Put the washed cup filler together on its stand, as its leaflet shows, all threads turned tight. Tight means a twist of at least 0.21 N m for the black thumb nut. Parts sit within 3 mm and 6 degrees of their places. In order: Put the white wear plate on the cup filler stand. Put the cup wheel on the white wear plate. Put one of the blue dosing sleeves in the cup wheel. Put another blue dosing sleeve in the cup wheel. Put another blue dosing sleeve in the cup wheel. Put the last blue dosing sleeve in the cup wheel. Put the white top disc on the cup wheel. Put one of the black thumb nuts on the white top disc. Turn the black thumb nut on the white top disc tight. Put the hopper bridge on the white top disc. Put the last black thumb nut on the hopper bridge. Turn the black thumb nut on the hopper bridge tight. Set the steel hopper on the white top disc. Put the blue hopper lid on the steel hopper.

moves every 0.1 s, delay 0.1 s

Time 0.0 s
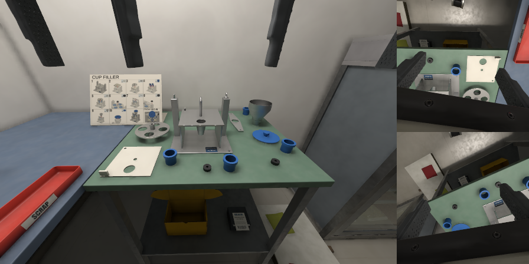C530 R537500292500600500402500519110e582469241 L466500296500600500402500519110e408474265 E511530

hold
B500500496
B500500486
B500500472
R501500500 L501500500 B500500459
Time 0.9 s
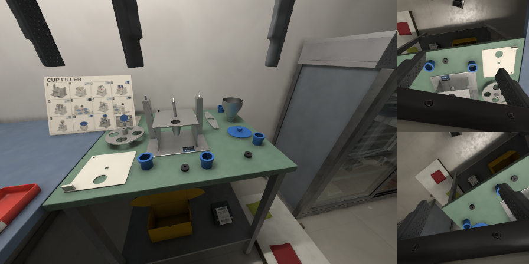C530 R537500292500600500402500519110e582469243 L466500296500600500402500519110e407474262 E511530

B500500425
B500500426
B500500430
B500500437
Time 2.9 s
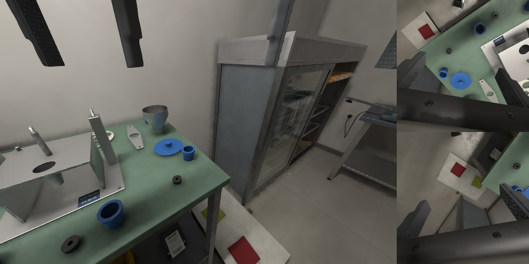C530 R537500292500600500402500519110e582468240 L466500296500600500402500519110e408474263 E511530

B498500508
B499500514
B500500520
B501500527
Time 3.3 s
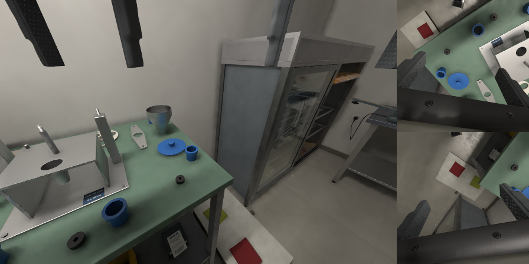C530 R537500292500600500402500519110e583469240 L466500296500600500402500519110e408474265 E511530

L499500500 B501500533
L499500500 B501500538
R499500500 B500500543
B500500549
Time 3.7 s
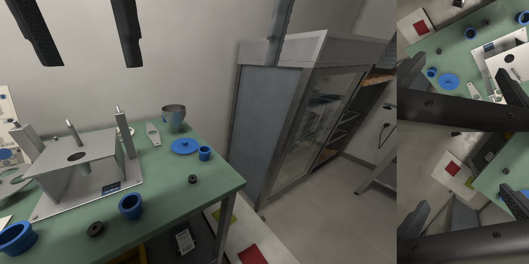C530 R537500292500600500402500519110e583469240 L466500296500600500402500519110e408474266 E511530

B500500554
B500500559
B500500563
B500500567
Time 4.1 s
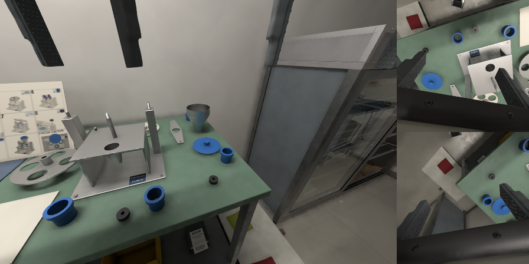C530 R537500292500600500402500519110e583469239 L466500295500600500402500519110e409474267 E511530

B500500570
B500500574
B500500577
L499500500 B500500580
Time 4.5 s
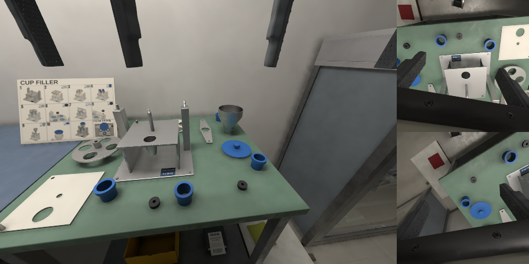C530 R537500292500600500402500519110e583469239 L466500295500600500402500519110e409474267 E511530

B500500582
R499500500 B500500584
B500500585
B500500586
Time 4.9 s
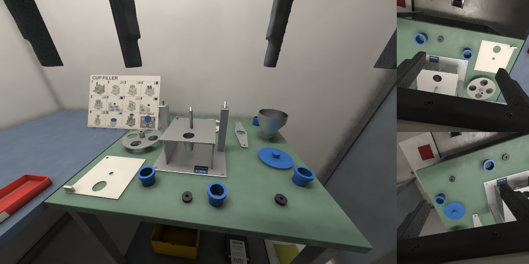C530 R536500292500600500402500519110e583469239 L465500296500600500402500519110e409474267 E511530

B500500587
B500500587
B500500586
B500500585
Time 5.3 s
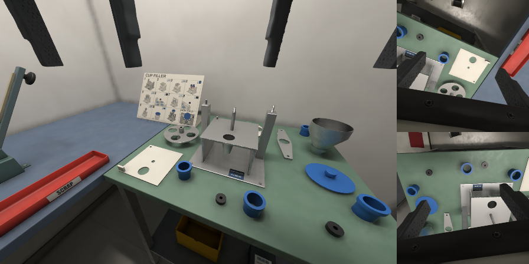C530 R536500292500600500402500519110e583469239 L465500296500600500402500519110e409474267 E511530

B500500585
B500500583
B500500581
B500500578
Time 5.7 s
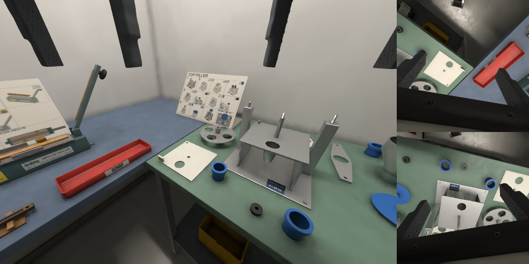C530 R536500292500600500402500519110e583469239 L465500296500600500402500519110e409474267 E511530

B500500576
B500500572
B500500569
R501500500 B500500565
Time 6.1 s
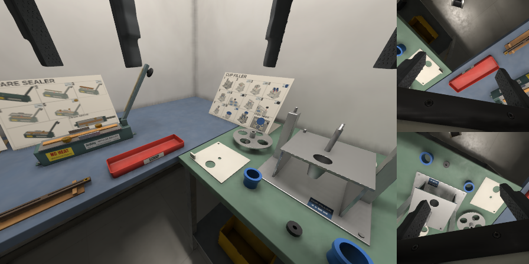C530 R536500292500600500402500519110e583469239 L465500296500600500402500519110e409474267 E511530

B500500560
B500500555
L501500500 B500500551
B500500546
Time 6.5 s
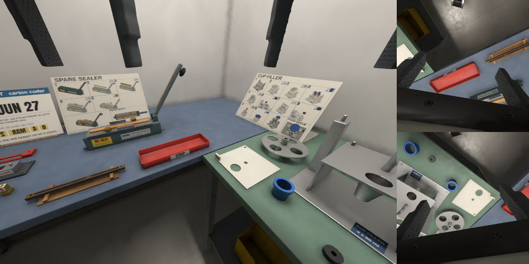C530 R537500292500600500402500519110e583469240 L465500296500600500402500519110e408474266 E511530

B500500541
B500500535
B500500529
B500500523
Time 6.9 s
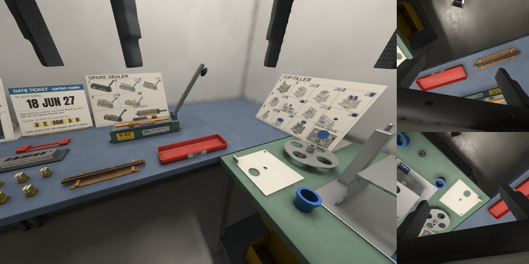C530 R537500292500600500402500519110e583469240 L466500296500600500402500519110e408474265 E511530

B500500517
R501500500 L501500500 B500500511
B500500505
hold
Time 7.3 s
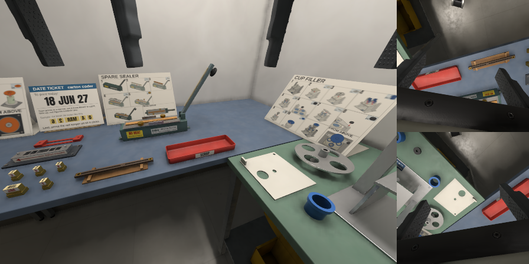C530 R537500292500600500402500519110e582469241 L466500296500600500402500519110e408474265 E511530

hold
E495501
E477504
E448509
E414514
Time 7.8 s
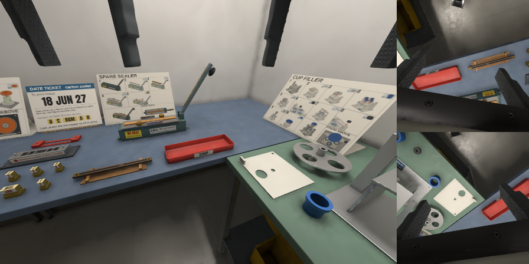C530 R535500293500600500401500517110e582469243 L464499295500600500401500517110e407474262 E510530

E384519
E364523
E356524
E362523
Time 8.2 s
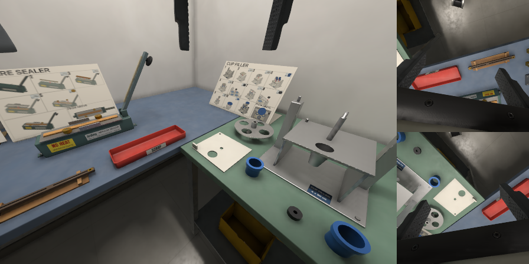C534 R504498302500600500403500474110e567467277 L439498275500600500403500474110e400472221 E485534

E380520
E409515
E445509
hold
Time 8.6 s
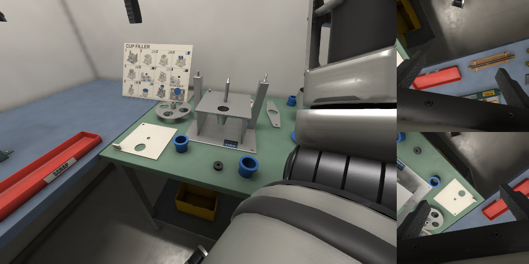C539 R464496295500600500430500428110e532465306 L423496238500600500430500428110e417470172 E454539

hold
hold
hold
hold
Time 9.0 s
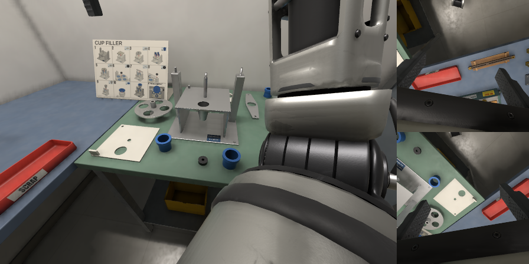C540 R458496292500600500437500422110e524464309 L422495231500600500437500422110e423470165 E449540

hold
R496508503499509499460
R491518506497518497460
R485527509496527496460
R482531511495533496460e487508510
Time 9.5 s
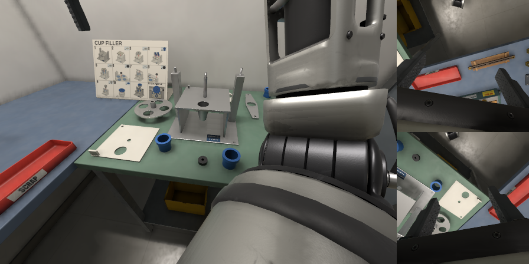C540 R456500294502600497425500434069e523465310 L422495231500600500437500422110e423470165 E449540

R481533511494535497468
R481534511493536498500e489512515
R480534511493536499500e491514516
R479534512493536499500e492516518
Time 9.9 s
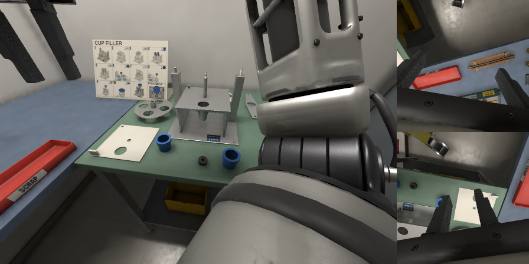C540 R447515298503599486402500481036e517469314 L422496231500600500437500422110e423470165 E449540

R479533512493536500500e494516518
R479533512493536502500e497514516
R478533512493536503500e499516516
R478533512494536503500e500515515
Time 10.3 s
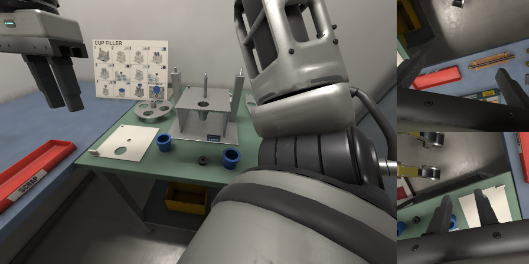C540 R438529303492597477406500534036e515475322 L422495231500600500437500422110e423470165 E449540

R477533513494536504500e500516515
R477533514495536505500e501516515
R478533514495535506500e500515513
R478533515496536507500e498514511
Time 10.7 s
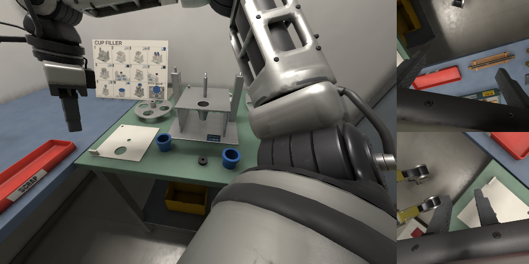C540 R428544309474594478436500577036e514482328 L422495231500600500437500422110e423470165 E449540

R478533516497536507500e495514509
R478533516498536507500e491513507
R478533516499536507500e486511503
R480533515500533507500e482510500
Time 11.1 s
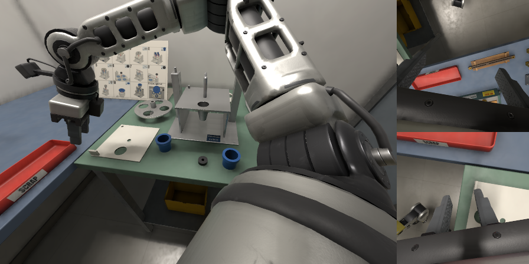C540 R419558316457590493484500599036e512489332 L422496231500600500437500422110e423470165 E449540

R485531512500524505500e483511500
R491527507500515504500e487512501
R496516503501507502500e493508501
hold
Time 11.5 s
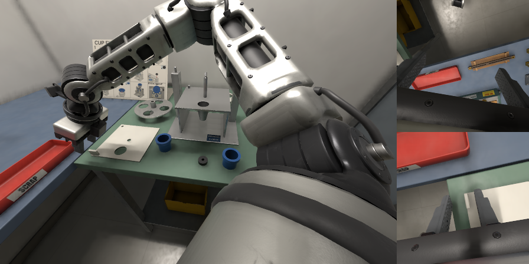C540 R414570320451587507515501599036e505493332 L422495231500600500437500422110e423470165 E449540

hold
hold
R500508503e500508505
R501515504e499516509
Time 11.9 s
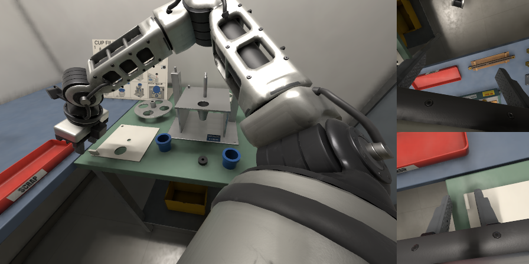C540 R413571320451587508515500599036e505494333 L422495231500600500437500422110e423470165 E449540

R501519503e499520510
R500517500e499519508
R500510500e499513505
R500503500
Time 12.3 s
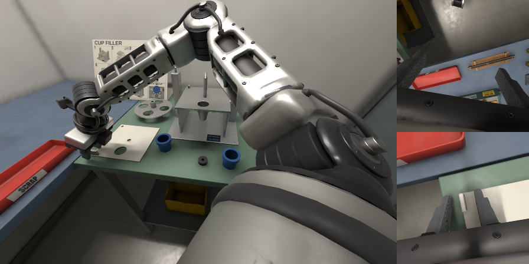C540 R414578321451587508515500599036e504501336 L422495231500600500437500422110e423470165 E449540

hold
R500501500500500500464
R500501500
R500500500
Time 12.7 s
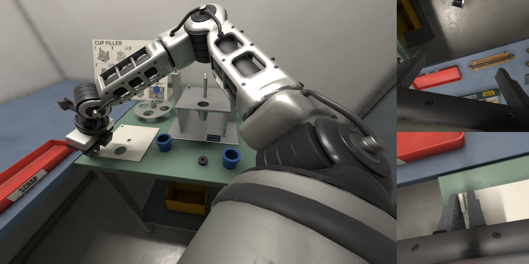C540 R414579321451587508516500599007e504503337 L422495231500600500437500422110e423470165 E449540

hold
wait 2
R501486500
R503471501
R509458503
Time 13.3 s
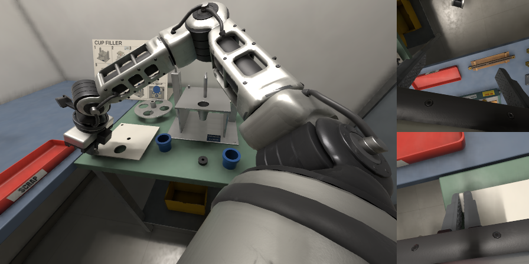C540 R414575321450586508516500599006e505502337 L422495231500600500437500422110e423470165 E449540

R517453505
R525452508e534482501
R530454509
R532455510
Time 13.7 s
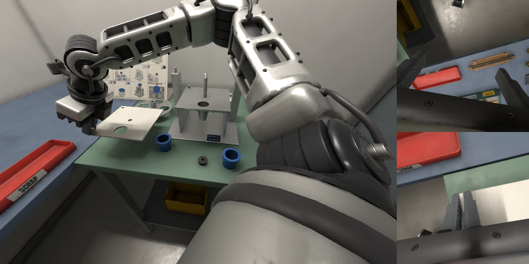C540 R422555324450586508516500599006e516495337 L422495231500600500437500422110e423470165 E449540

R533456511
R534457511
R534457511
R536459512e534498496
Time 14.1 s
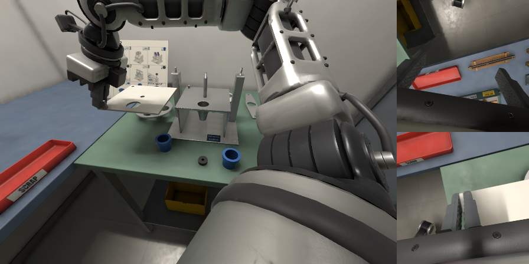C540 R436537328450586508516500599006e533493338 L422495231500600500437500422110e423470165 E449540

R538462513
R543468514
R547475516
R550484517
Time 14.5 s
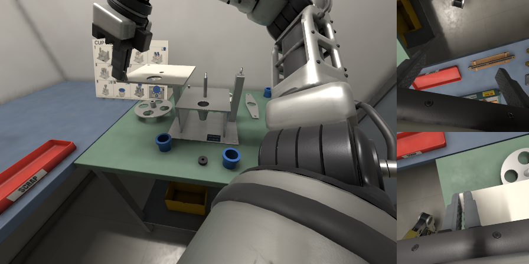C540 R454521333450586508515500599006e548494337 L422495231500600500437500422110e423470165 E449540

R552491517
R552496517
R549502516
R536511512
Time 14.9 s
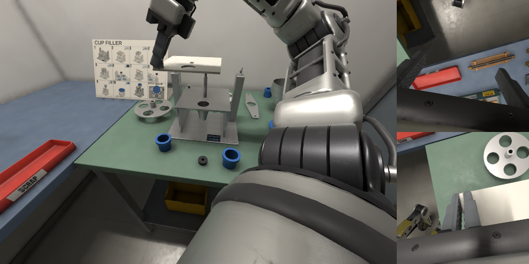C540 R475518340450586508515500599006e563506336 L422495231500600500437500422110e423470165 E449540

R521516507
R508512503
R502505501
hold
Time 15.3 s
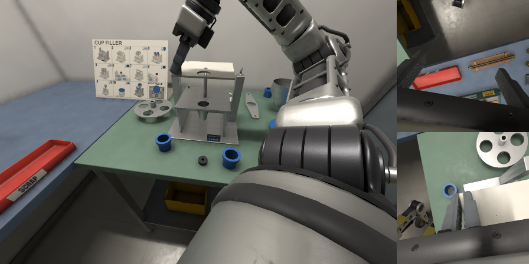C540 R483523343450586507515500599006e570515335 L422495231500600500437500422110e423470165 E449540

hold
R500502502
R500504504501499499500
R501507504
R501509501
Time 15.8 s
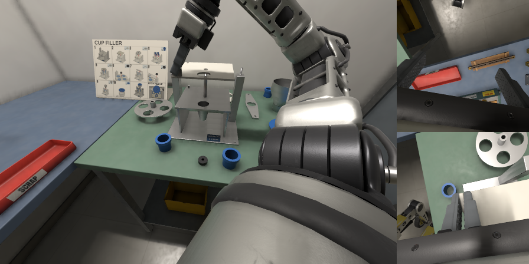C540 R483524344451587508515500599006e570516335 L422495231500600500437500422110e423470165 E449540

R500510500
R500510500
R500511500
R500510500
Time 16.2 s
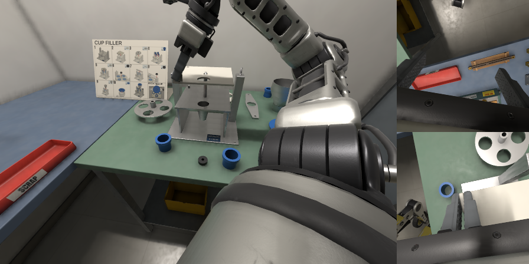C540 R483528344451587508515500599006e571518335 L422495231500600500437500422110e423470165 E449540

R500507500
hold
hold
hold
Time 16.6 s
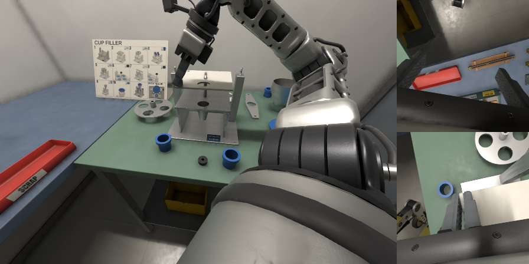C540 R483531344451587508515500599006e572520335 L422495231500600500437500422110e423470165 E449540

R500509500
R500519500
R501526501
R500527501
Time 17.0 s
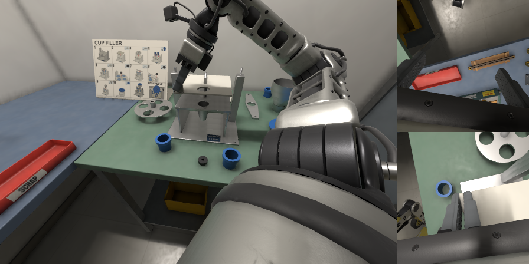C540 R483536344451587508515500599006e573522335 L422495231500600500437500422110e423470165 E449540

R500525500
R500520500
R500512500
hold
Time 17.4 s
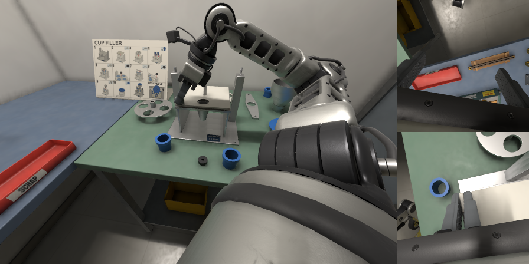C540 R483546344451587508515500599006e576528333 L422495231500600500437500422110e423470165 E449540

hold
hold
R500502500500500500520
hold
hold
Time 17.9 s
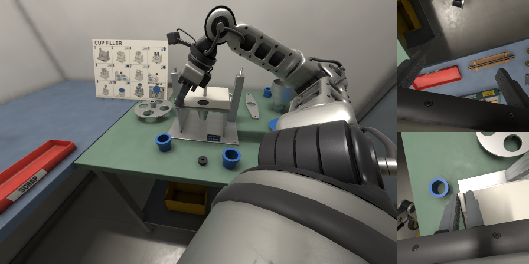C540 R483546344451587508515500599026e576528333 L422495231500600500437500422110e423470165 E449540

hold
hold
hold
R499486501500501499500
R497472504500503499500
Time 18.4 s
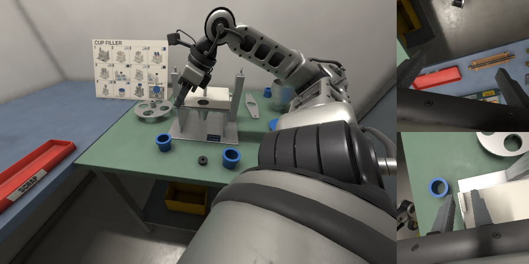C540 R483546344451587508515500599026e576528333 L422495231500600500437500422110e423470165 E449540

R491468510500509499500
R486472517500515499524
R482480521500518499500
R481488522499520500500e481473505
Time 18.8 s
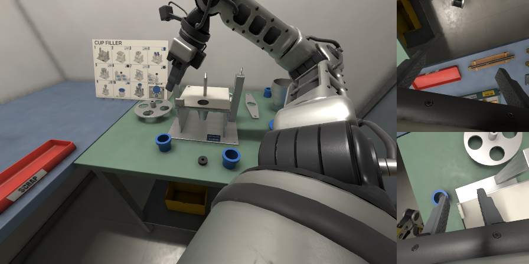C540 R479533349454587515530499595050e570519336 L422495231500600500437500422110e423470165 E449540

R481492522499520500500e481474503
R482492522500520499500
R482493521500519499500
R482493521500519499500
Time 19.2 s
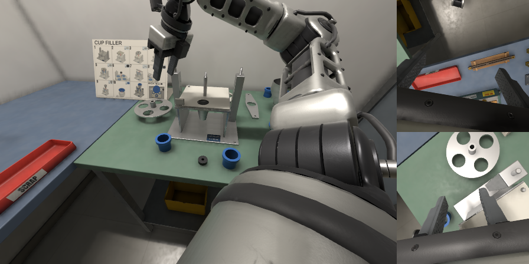C540 R471530359462588527557500582050e561507338 L422495231500600500437500422110e423470165 E449540

R483494521500520499500
R482496521500520499500
R482505521499519500500
R483516521499519500500
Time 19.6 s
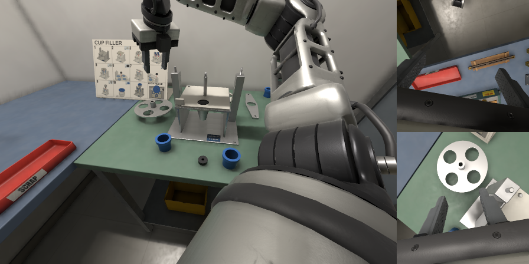C540 R463528368472589536578499562050e549499339 L422495231500600500437500422110e423470165 E449540

R483526521500520500500e473494502
R483532520500520499500
R483535520499519500500
R483537520499519500500
